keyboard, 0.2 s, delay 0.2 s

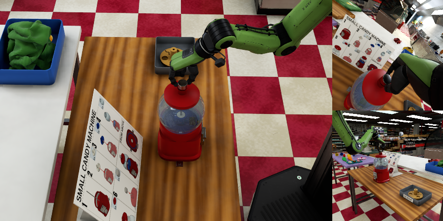R 59 1084 1013, 0 100 0, -100 0 4, 13, tips 6 27 123, 16 66 125, 7 44 70, -10 42 62. Base. Camera 1406, 1 77 64, 100 -1 0

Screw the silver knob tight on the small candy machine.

> z8
